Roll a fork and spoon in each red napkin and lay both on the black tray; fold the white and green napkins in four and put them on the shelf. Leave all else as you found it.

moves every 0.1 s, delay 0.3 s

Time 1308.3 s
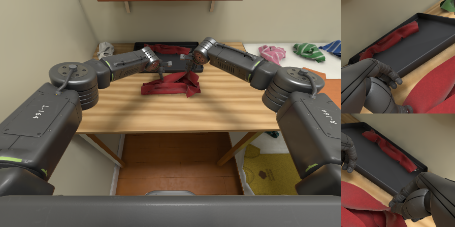C557 R522623393483599499498500600000t512540604i519543606m504542607r490538602l477540592e574567308 L490633396519598501501501400040t513487604i518435606m503434605r489434602l477432592e443566311 E500557

hold
hold
L500501498
L500504498500500501500t500499500m500501500l500501500
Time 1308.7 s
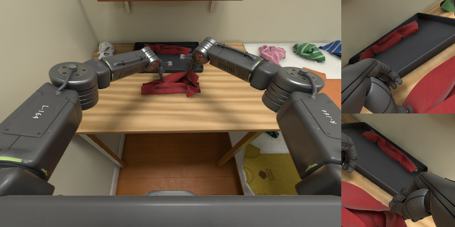C557 R522623393483599499498500600000t512540604i519543606m504542607r490538602l477540592e574567308 L490633396519598501501501400040t513487604i518435606m503434605r489434602l477432592e443566311 E500557

L501508497
L501510497500500502500t500498500i500501500r500501500
L501510497t500499500
L501508497
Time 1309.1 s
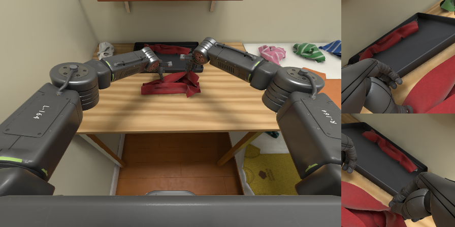C557 R522623393483599499498500600000t512540604i519543606m504542607r490538602l477540592e574567308 L490634396519598501501501400040t513487604i518435606m503435605r489434602l477433592e444567311 E500557

hold
hold
hold
hold
